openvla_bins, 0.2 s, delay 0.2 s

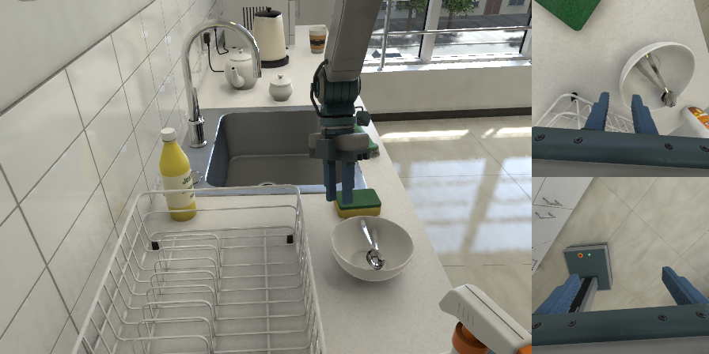R 708 -532 1151, 4 84 54, 71 -41 57, 110. L 141 37 778, 5 98 18, 63 11 -77, 30. Camera 1487, -4 -84 -55

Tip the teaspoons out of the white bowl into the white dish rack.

128 128 128 128 128 128 255 129 144 131 128 128 128 69
